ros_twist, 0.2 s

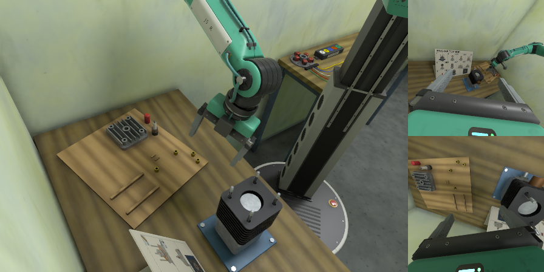R 442 -414 253, 9 -25 -96, 24 94 -23, 110. L 556 101 521, 18 -92 -34, -91 -29 29, 110. Camera 889 -360 754, -68 -12 -72, -29 95 11

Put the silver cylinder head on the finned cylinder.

right_twist: {linear: {x: -0.083, y: -0.189, z: -0.070}, angular: {x: -0.24, y: 0.51, z: 0.84}}
right_gripper: {position: 0.110}
left_twist: {linear: {x: 0.000, y: 0.000, z: 0.000}, angular: {x: 0.00, y: 0.00, z: 0.00}}
left_gripper: {position: 0.110}
